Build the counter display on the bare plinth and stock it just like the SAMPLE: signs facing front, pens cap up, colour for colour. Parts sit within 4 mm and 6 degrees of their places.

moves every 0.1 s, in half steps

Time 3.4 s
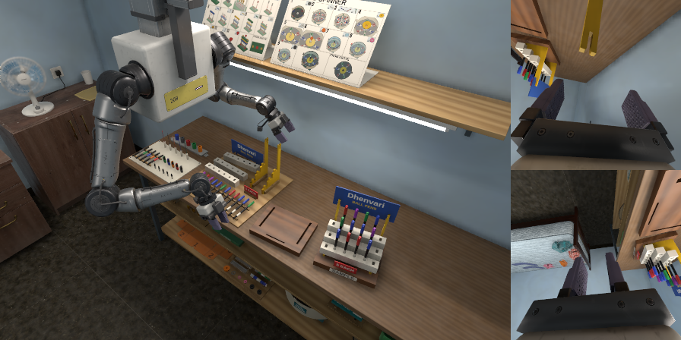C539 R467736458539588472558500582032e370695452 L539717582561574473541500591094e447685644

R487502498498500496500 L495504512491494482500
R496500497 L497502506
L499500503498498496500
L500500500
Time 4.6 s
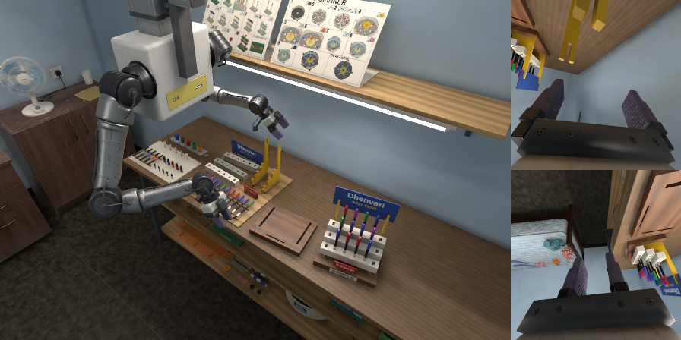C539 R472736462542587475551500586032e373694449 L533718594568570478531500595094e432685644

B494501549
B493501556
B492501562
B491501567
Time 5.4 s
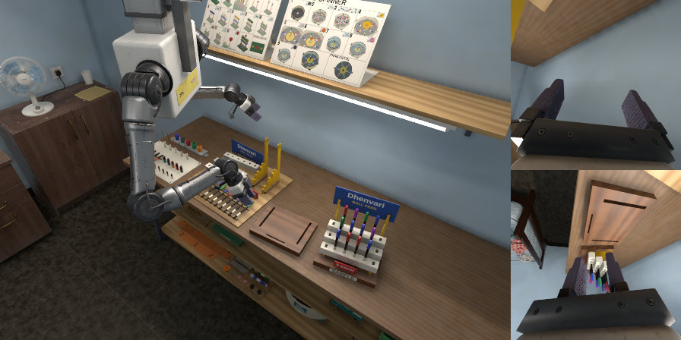C539 R495736495549587493514500599032e408694444 L500718640572570506492500600094e389685647

B489505584
B490506585
R501500502 B490507585
B491507584
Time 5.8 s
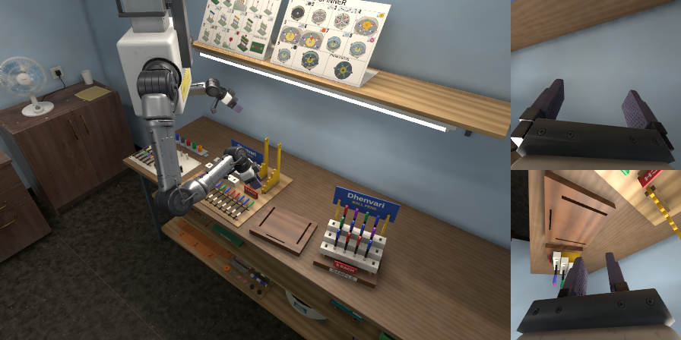C539 R503736520549587506489500599032e430694449 L471718662568570523467500594094e362685641

B491507583
B492507580
B493508576
B494508572
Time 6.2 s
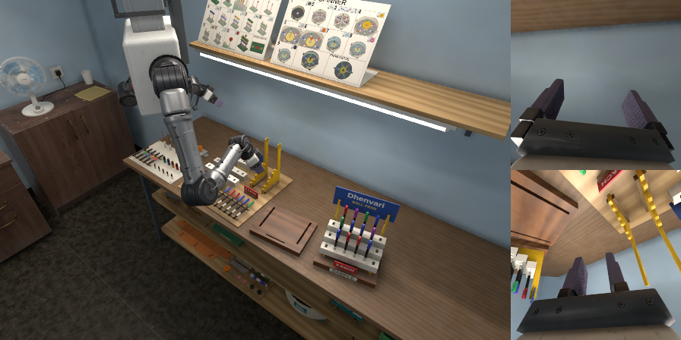C539 R504736546546587517466500594032e451694460 L441718677561570539446500584094e339685631

B495507567
B496506562
B497506556
B497505549
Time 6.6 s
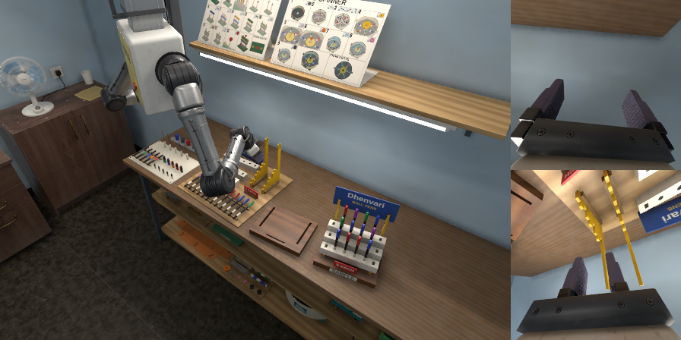C539 R503736566543587525450500586032e466694473 L417718683553570549432500573094e324685619

B498504541
B499504533
B499503526
B499502518
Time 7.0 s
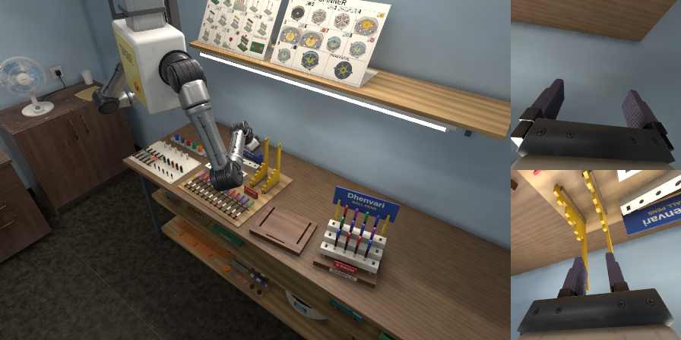C539 R500736576540587529442500581032e473694481 L404718685548570554426500567094e317685612

B499501509
hold
hold
hold
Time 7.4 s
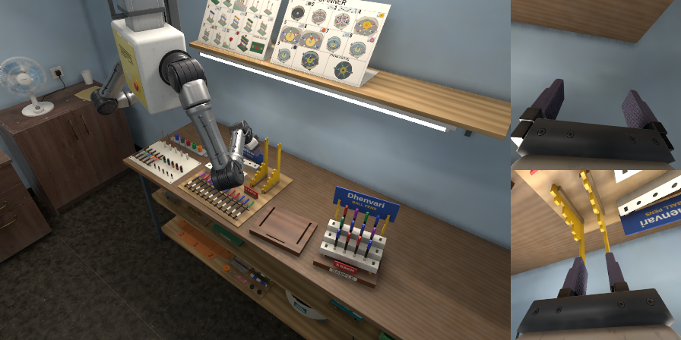C539 R500736577540587529441500581032e474694482 L403718685547570554425500566094e316685611

hold
hold
R511506499498496501500
R522514495495492503500
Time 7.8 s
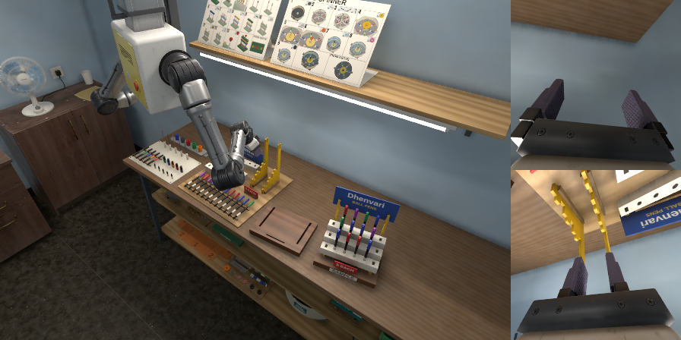C539 R501737577539587529440500580032e474694482 L403718685547570554425500566094e316685611

R537524485491486505500
R544534472489480508500
R546540454489476513500
R542544442490476514500
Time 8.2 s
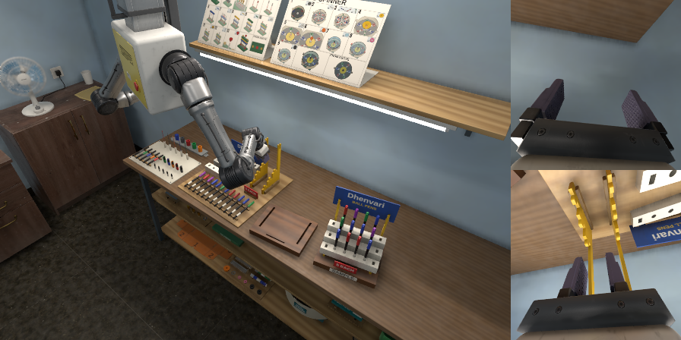C539 R510745570528592527428502570032e482689479 L403718685547570554425500566094e316685611

R534556457493484513500
R527568486497492506500
R518570509499496503500
R514564513
